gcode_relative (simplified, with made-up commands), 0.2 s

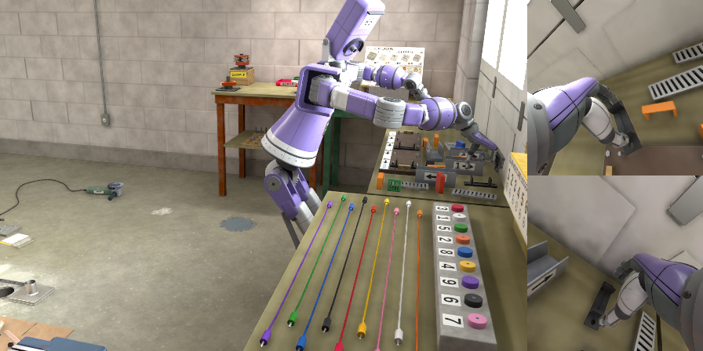R 647 -174 959, 0 0 -100, 100 4 0, 83, tips 16 -3 124, 24 95 126, 7 96 125, -10 40 66. L 475 475 984, 0 1 -100, -92 -38 -1, 63, tips 15 -7 124, 24 -85 126, 6 -85 125, -11 -42 56. Base. Camera 397 -2095 1499, -27 91 -31, 96 29 0

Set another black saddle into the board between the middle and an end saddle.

T2 G91 G1 X-36.4 Y9.8 Z-0.4 A0.0 B0.3 C-7.9 S48.6
